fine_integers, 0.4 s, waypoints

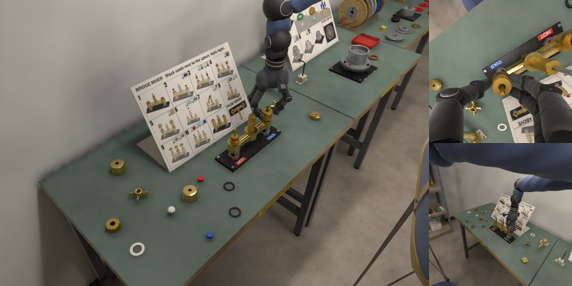R 590 -406 114, 0 1 -100, 78 63 1, 37, tips 0 -31 176, 15 28 178, -15 29 178. Camera 313 507 844, 34 -64 -69, -88 -47 0
59020,-40636,11395,-13506,-28356,-146,3688,0,-3066,17644,1517,2826,17755,-1517,2918,17762

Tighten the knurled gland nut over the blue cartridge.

59153,-40750,11396,-2103,-31368,-126,4027,0,-3163,17644,1517,3014,17754,-1517,3015,17762
